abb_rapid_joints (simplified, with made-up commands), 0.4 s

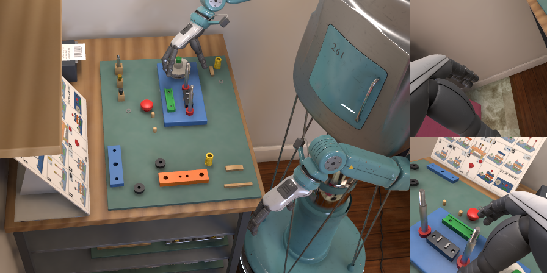R joints -38 33 31 107 73 -46 -7, 278 -440 895, 10 41 -91, 97 -23 0, 96, tips 15 -11 123, 23 105 124, 6 101 126. L joints 0 6 -25 120 -12 -81 25, 390 124 921, 0 0 -100, -100 0 0, 96, tips 15 12 123, 21 -106 124, 4 -106 125. Torso joints 429. Base. Camera 1028 626 2105, -41 -51 -76, -83 55 8
T_ROB_R: MoveAbsJ [-38.0,33.3,31.0,106.9,73.4,-46.0,-6.7], v10, fine, tool0;
T_ROB_R: g_MoveTo 96.0;
T_ROB_R: Set_thumb [15.3,-11.3,123.3];
T_ROB_R: Set_index [23.2,105.1,124.3];
T_ROB_R: Set_middle [5.8,101.4,125.6];
T_ROB_L: MoveAbsJ [0.2,5.9,-25.3,119.6,-11.7,-81.1,25.2], v10, fine, tool0;
T_ROB_L: g_MoveTo 96.0;
T_ROB_L: Set_thumb [15.2,11.9,123.1];
T_ROB_L: Set_index [21.2,-105.6,124.3];
T_ROB_L: Set_middle [4.1,-106.2,125.3];
Set_torso [428.6];
Set_base [0.0,0.0,0.0];

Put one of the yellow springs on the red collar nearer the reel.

T_ROB_R: MoveAbsJ [-39.2,33.9,32.7,109.2,73.2,-47.2,-4.6], v30, fine, tool0;
T_ROB_R: g_MoveTo 83.1;
T_ROB_R: Set_thumb [14.9,1.1,124.3];
T_ROB_R: Set_index [23.6,93.2,125.2];
T_ROB_R: Set_middle [6.0,95.3,125.3];
Set_base [-0.1,-0.1,0.0];
